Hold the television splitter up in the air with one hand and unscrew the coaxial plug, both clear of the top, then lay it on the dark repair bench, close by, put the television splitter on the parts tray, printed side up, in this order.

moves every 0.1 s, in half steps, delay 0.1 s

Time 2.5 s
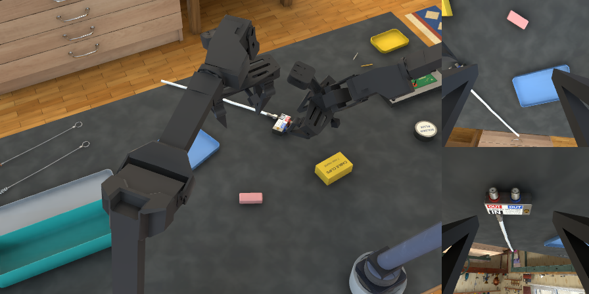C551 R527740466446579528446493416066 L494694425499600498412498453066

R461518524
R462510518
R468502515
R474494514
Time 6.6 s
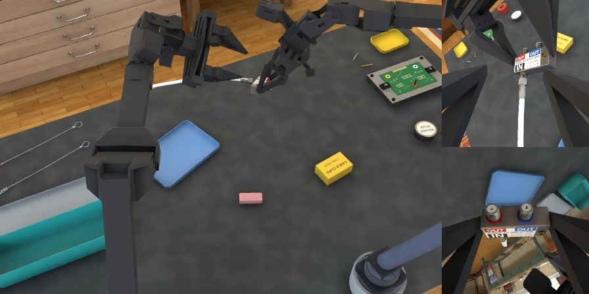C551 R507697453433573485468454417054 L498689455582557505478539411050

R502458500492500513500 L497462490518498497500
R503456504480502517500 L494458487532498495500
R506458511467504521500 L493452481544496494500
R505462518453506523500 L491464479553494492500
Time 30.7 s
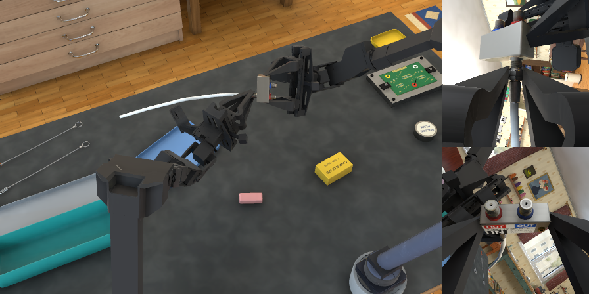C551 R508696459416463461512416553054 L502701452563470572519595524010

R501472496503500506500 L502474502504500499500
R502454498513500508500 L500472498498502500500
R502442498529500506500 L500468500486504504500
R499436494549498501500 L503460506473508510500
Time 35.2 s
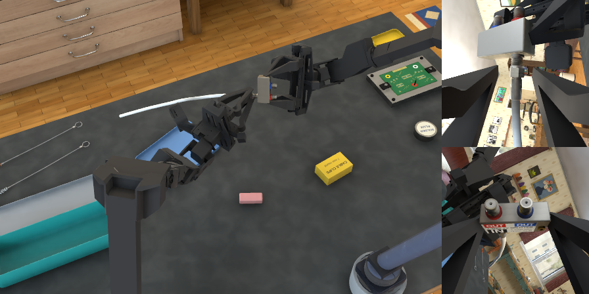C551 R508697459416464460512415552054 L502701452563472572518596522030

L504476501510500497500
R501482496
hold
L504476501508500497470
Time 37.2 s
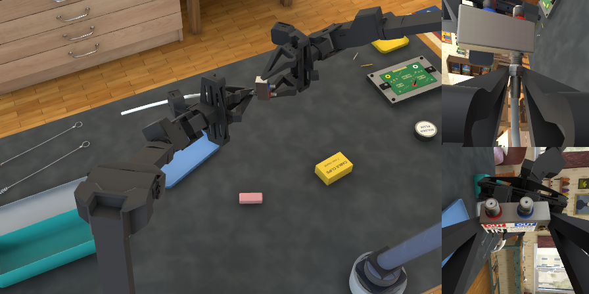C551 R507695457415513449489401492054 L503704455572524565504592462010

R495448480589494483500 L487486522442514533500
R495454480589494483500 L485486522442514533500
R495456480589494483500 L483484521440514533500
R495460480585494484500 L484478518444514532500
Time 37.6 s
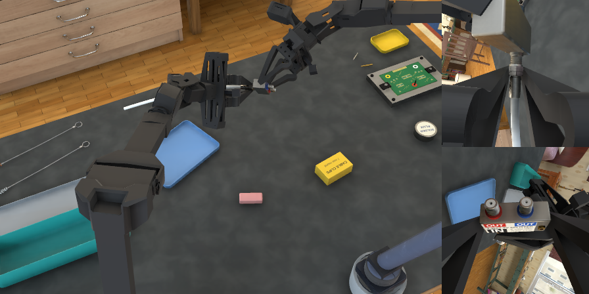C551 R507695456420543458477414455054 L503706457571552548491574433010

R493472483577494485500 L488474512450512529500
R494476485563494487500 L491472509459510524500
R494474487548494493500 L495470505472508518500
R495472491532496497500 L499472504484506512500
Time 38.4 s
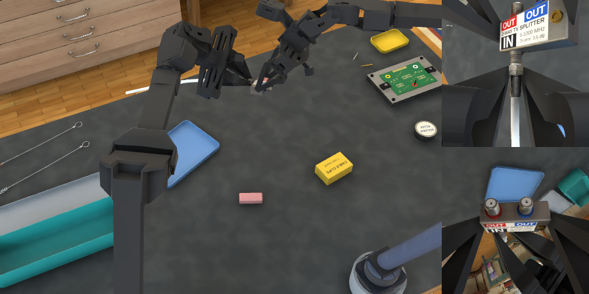C551 R506696454432572486468454418054 L500705459559579514472536411010

L502470500506500497500
hold
hold
hold
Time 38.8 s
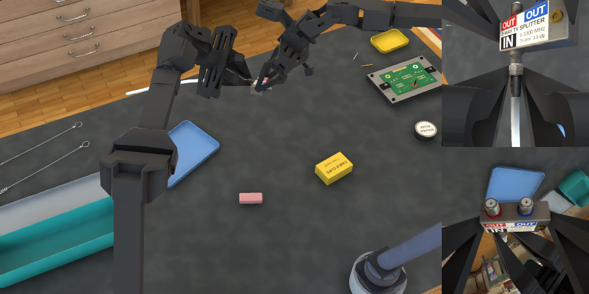C551 R506696454432572486468454417054 L500705459559579514472536411010

L502470502506500497520
hold
hold
hold
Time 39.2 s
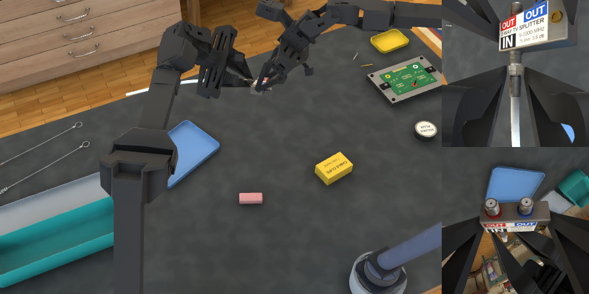C551 R506696454432572486468454417054 L500705459559579513472536411025

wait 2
L502470502508500497500
R499464496495500511500 L500466500514498496500
R504458499486500514500 L500464498523498493500
R507456503469502521500 L499460496538496486500
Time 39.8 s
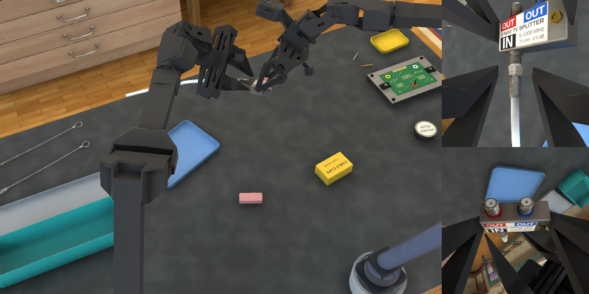C551 R506696453432571485468453418054 L500706459559579514472536411030

R508454513451504525500 L503454495554494480500
R507460519436508529500 L505456493567490474500
R505468521423510529500 L507460489573488471500
R503470518417510530500 L508460485575486471500
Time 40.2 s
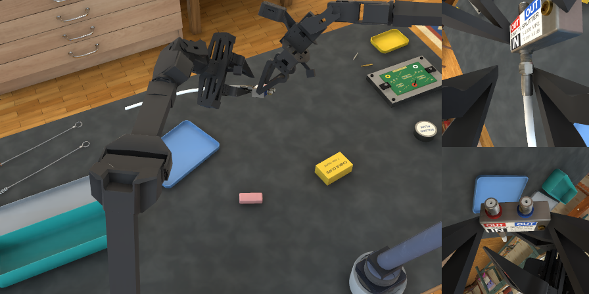C551 R506697454426559468473431433054 L501706458566567533477560424030

R502472516416510532500 L510458482574484469500
R502478514416510532500 L510454482574484469500
R502478516414510533500 L509454480572484467500
R503478518414508533500 L506462483568482466500
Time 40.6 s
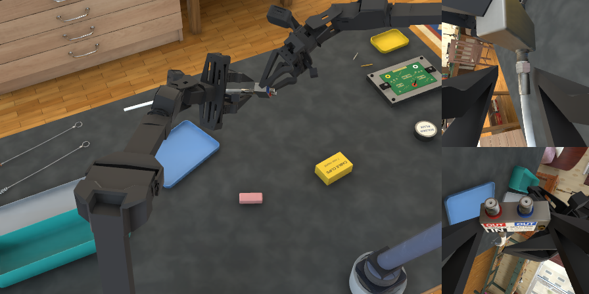C551 R507696455419534453482408465054 L502705456572543555487585450030

R505478520414508533500 L502472486566482466500
R505480520416508532500 L498472486568482466500
R504480516418508532500 L496478488568484466500
R504484514423508529500 L494478489564484469500
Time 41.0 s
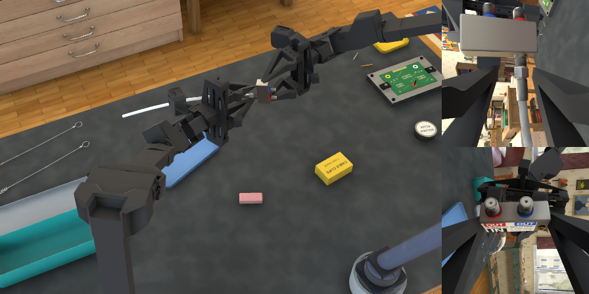C551 R508696457414494449498401516054 L503703453570504571505599489030

R505484509433506526500 L494474489557488474500
R504484501449504521500 L495470495546490479500
R502484498464502517500 L498468498536494485500
R502482498
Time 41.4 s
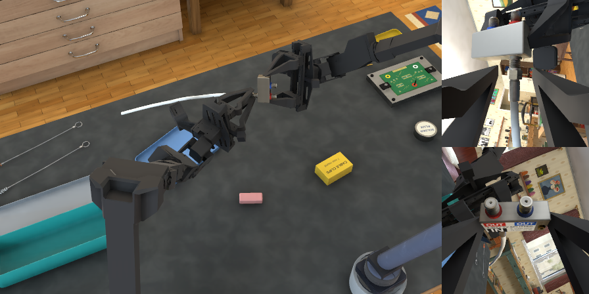C551 R508696459415468459510413548054 L502701452564475572517597518030

L502474502
hold
hold
L504474501508500499470
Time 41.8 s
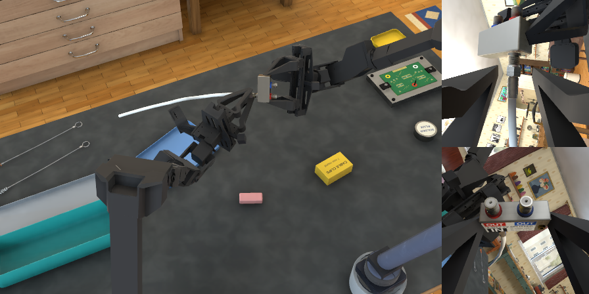C551 R508696459415463462512416553054 L502701452563470572519595523030

hold
hold
hold
L504476501
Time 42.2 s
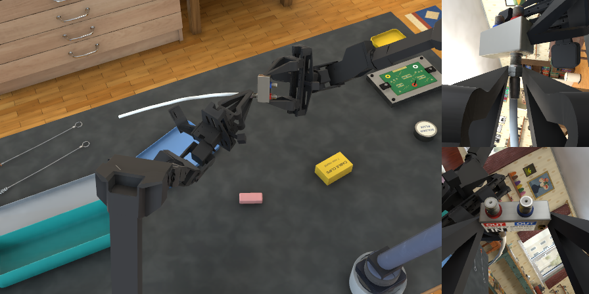C551 R508697459415463462512416553054 L502701452563470572519595523011

hold
R501478496
R501464496509500507500 L502472500502502500500
R502446498519500507500 L500470498494504503500
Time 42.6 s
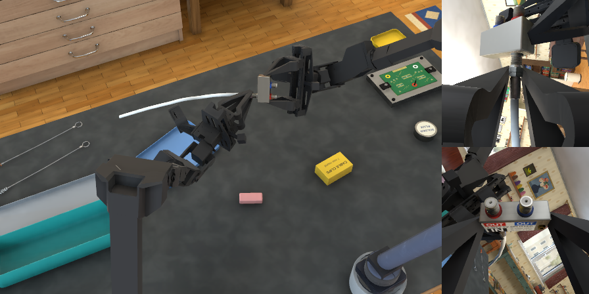C551 R508697459415463462512416553054 L502701452563470572519595524010

R501440496539500503500 L503464504481506507500
R499432494556498498500 L503454508469508510500
R499432492570496492500 L504456512456510516500
R497436490579496487500 L504462516446512520500
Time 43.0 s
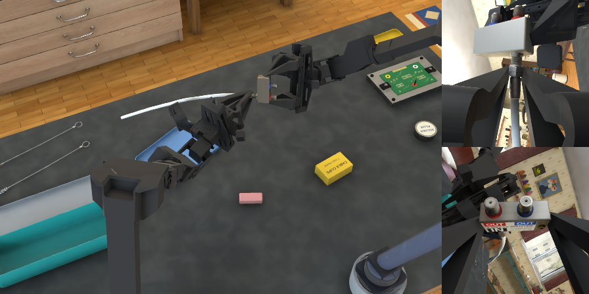C551 R508696459414472457508409542054 L502702453566481573517598511010

R498440486582496482500 L505466518443512524500
R497442482586496482500 L503470518441512527500
R497446480586496482500 L499480518442512531500
R495446480589496483500 L495488519442512533500
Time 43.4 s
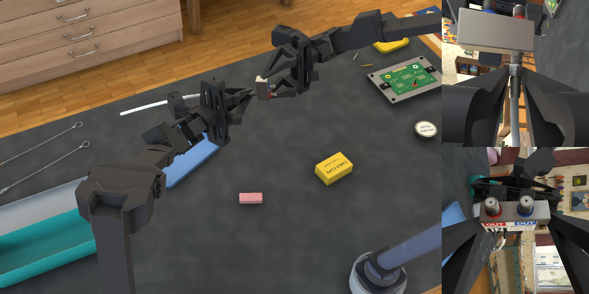C551 R507695458414509449491400497054 L503704455572519567506594466010

R495448480589496483500 L491488520442512533500
R495450482589496485500 L487484522442514534500
R497454482589494483500 L485484520440514533500
R495456482587494484500 L482478519442514533500
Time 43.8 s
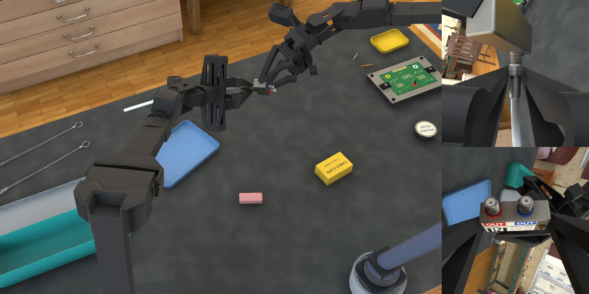C551 R507694456419539457479411460054 L503705457571548551493577437010

R493466483581494484500 L484476516446512530500
R492476485571494486500 L488472512453512527500
R494478487555494490500 L493472509465508521500
R494476489540494494500 L497472507478506515520
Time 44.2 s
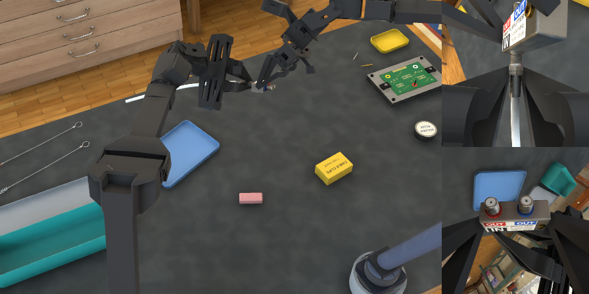C551 R506696455428566479468442425054 L501706459563574522477546414010

R493476491524496499500 L499476504489504510500
R493474493
hold
hold
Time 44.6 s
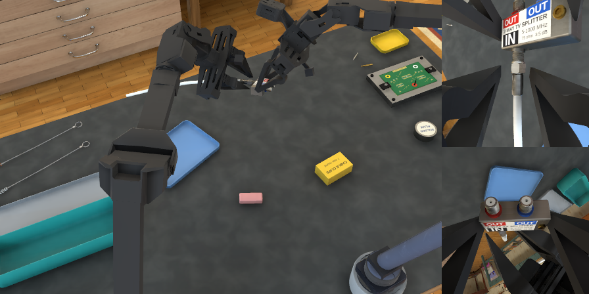C551 R506696454432572486468453418054 L500705459559580514472536411030

R500464500495500511500 L504470501514500496500
R504458501488500514500 L504464497521498491500
R507456505471502520500 L505462495536496485500
R508456515453504525500 L505452491552494480500
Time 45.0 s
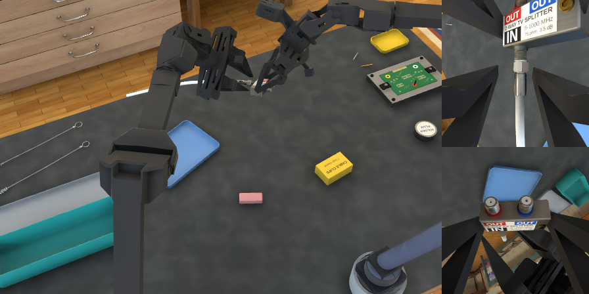C551 R506697453431570483469450419054 L500707459560578516473539412030

R507460521437508529500 L505454491565492477500
R505470521425510529500 L505458489573488473500
R505472520419510530500 L506460487577486471500
R504472516416510532500 L508458485576484469500
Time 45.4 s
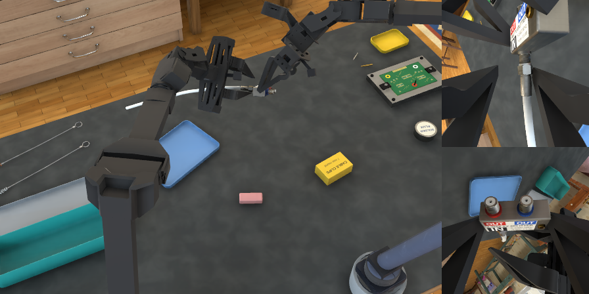C551 R507696455423554464475424440054 L502706457568562539479568429030

R502476516414508533500 L510456482574484467500
R502478516414510533500 L509456480572484467500
R503478518414510533500 L507462481568482466500
R503480520414510533500 L504472483566482466500
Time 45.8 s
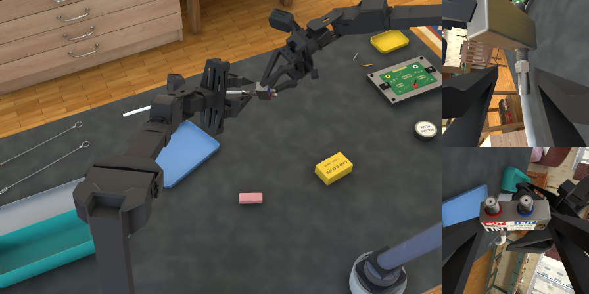C551 R507696456416521450487403480054 L503705455572531562492592462030

R505480518416508532500 L498470486568482466500
R504482514418508532500 L494472489568484466500
R504482514423506529500 L492476489562484469500
R503484510431506526500 L492474489557486474500
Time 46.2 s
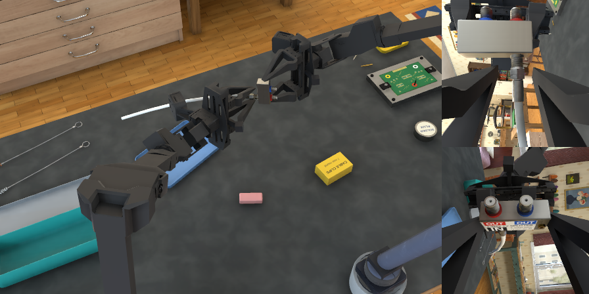C551 R508696458413486452502403525054 L503703453569496572508600498030

R505484503447504522500 L497472492548490479500
R504484497462502518500 L499470496538494484500
L500472500525496490500
R502482498489500508500
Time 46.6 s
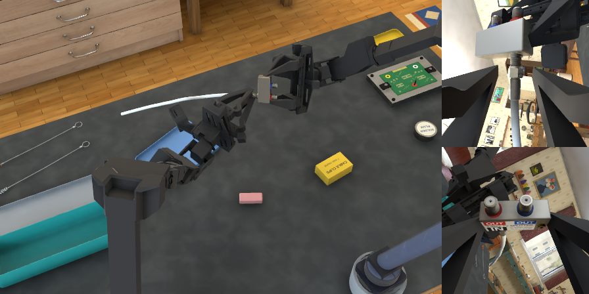C551 R508696459415466461511415551054 L502701452564472572518596521030

hold
R502484498497500505500
R501484496
hold
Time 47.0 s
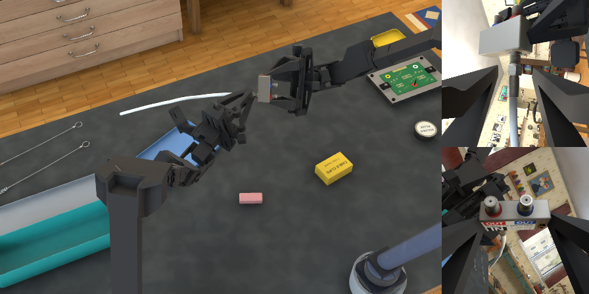C551 R508696460415464462512416553054 L502701452563470572518595523030

hold
hold
hold
hold
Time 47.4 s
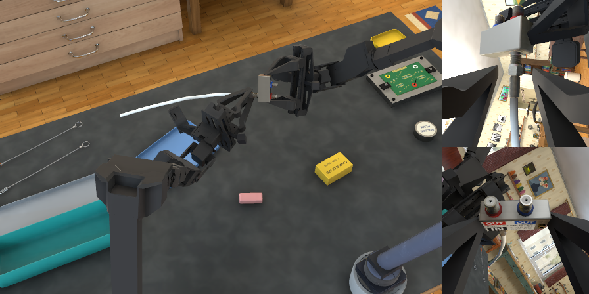C551 R508697460415463463512416553054 L502701452563470572518595523030

hold
hold
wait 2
L506476501508502497470
hold
